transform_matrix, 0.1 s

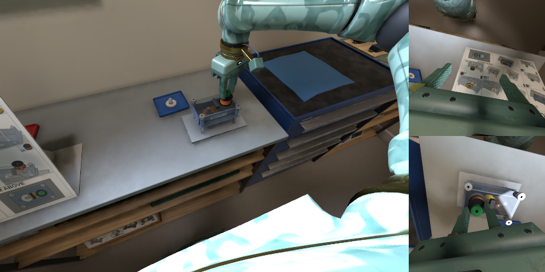R 514 -237 957, 0 0 -100, -41 91 0, 34. L 402 337 1106, 0 -1 -100, 1 100 -1, 110. Base. Head -21 55. Camera 168 -26 1280, 53 -20 -82, -36 -93 0
right matrix: -0.914 -0.406 0.002 0.514 -0.406 0.914 0.001 -0.237 -0.002 0.001 -1.000 0.957; gripper: 0.034
left matrix: -1.000 0.009 0.000 0.402 0.009 1.000 -0.008 0.337 0.000 -0.008 -1.000 1.106; gripper: 0.110
base: 0.000 0.000 0.000
head: -0.367 0.963

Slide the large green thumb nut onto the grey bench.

right matrix: -0.804 -0.594 0.001 0.514 -0.594 0.804 0.002 -0.237 -0.002 0.001 -1.000 0.956; gripper: 0.017
